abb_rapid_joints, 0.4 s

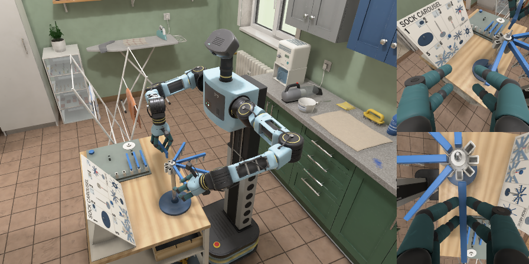R joints 79 6 -70 87 79 -102 77, 437 65 310, 0 11 -99, 100 1 1, 5, tips 19 -11 130, 19 10 130, -19 11 130, -19 -11 130. L joints 51 93 -54 97 137 -62 21, 477 369 330, 38 -67 -64, -87 -49 0, 34, tips 18 25 131, 19 -25 131, -19 -25 131, -19 25 131. Torso joints 853. Base. Camera 792 1107 1155, -38 -73 -57, -88 47 -1
T_ROB_R: MoveAbsJ [79.4,6.3,-69.7,87.5,79.1,-101.8,77.2], vmax, fine, tool0;
T_ROB_R: g_MoveTo 5.4;
T_ROB_R: Set_thumb [18.6,-11.1,129.7];
T_ROB_R: Set_index [18.6,10.5,130.4];
T_ROB_R: Set_middle [-18.6,11.0,130.0];
T_ROB_R: Set_ring [-18.6,-10.7,130.0];
T_ROB_L: MoveAbsJ [51.5,93.2,-54.4,97.4,137.1,-62.2,21.2], vmax, fine, tool0;
T_ROB_L: g_MoveTo 34.2;
T_ROB_L: Set_thumb [18.3,25.3,130.6];
T_ROB_L: Set_index [18.6,-25.1,131.2];
T_ROB_L: Set_middle [-18.6,-24.7,131.1];
T_ROB_L: Set_ring [-18.6,24.8,130.8];
Set_torso [853.4];
Set_base [0.0,0.0,0.0];

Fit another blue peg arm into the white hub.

T_ROB_R: MoveAbsJ [79.3,3.8,-70.3,86.1,78.7,-100.9,78.2], vmax, fine, tool0;
T_ROB_R: g_MoveTo 0.0;
T_ROB_R: Set_thumb [18.6,9.6,118.7];
T_ROB_R: Set_index [18.6,-20.5,110.2];
T_ROB_R: Set_middle [-18.6,-19.6,110.5];
T_ROB_R: Set_ring [-18.6,19.6,110.6];
T_ROB_L: MoveAbsJ [51.4,93.3,-54.4,97.6,137.1,-62.1,21.2], vmax, fine, tool0;
T_ROB_L: g_MoveTo 34.4;
T_ROB_L: Set_index [18.6,-25.3,131.5];
T_ROB_L: Set_middle [-18.6,-24.2,131.0];
T_ROB_L: Set_ring [-18.6,25.0,130.8];
Set_base [0.1,0.1,0.0];
